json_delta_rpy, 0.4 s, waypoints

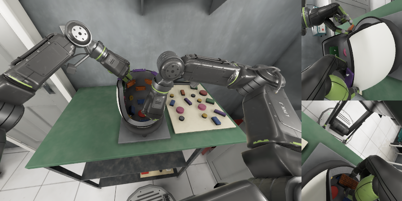R 389 -95 174, 60 12 -79, -78 32 -55, 10, tips 15 31 124, 16 66 125, 6 45 63, -10 43 56, -22 42 51. L 557 -2 257, 59 -24 -77, 64 71 28, 15, tips 14 -31 124, 23 -61 125, 5 -61 125, -10 -43 56, -22 -42 51. Base. Camera 106 -20 509, 71 -18 -68, -24 -97 0

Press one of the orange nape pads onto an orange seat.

{"right": {"position": {"x": 86.0, "y": 19.6, "z": -5.5}, "rotation": {"roll": -12.7, "pitch": -27.3, "yaw": 2.4}, "grip": 0.00, "thumb": {"thumb_x": 2.0, "thumb_y": 19.8, "thumb_z": -6.6}, "index": {"index_x": 2.2, "index_y": -19.4, "index_z": -6.5}, "middle": {"middle_x": 0.0, "middle_y": -0.5, "middle_z": 0.4}, "ring": {"ring_x": -0.2, "ring_y": 0.0, "ring_z": 0.0}, "little": {"little_x": 0.5, "little_y": -0.4, "little_z": 0.4}}, "left": {"position": {"x": -3.0, "y": -2.4, "z": -1.0}, "rotation": {"roll": 0.1, "pitch": 0.0, "yaw": -0.5}, "grip": 0.01, "thumb": {"thumb_x": 8.1, "thumb_y": -52.2, "thumb_z": -35.1}, "index": {"index_x": -3.5, "index_y": 27.0, "index_z": -13.0}, "middle": {"middle_x": 0.0, "middle_y": 23.6, "middle_z": -13.9}, "ring": {"ring_x": -0.3, "ring_y": 0.6, "ring_z": 0.3}, "little": {"little_x": 0.3, "little_y": 0.0, "little_z": -0.1}}, "base": {"forward": 0.1, "left": 0.1, "turn_left": 0.0}}
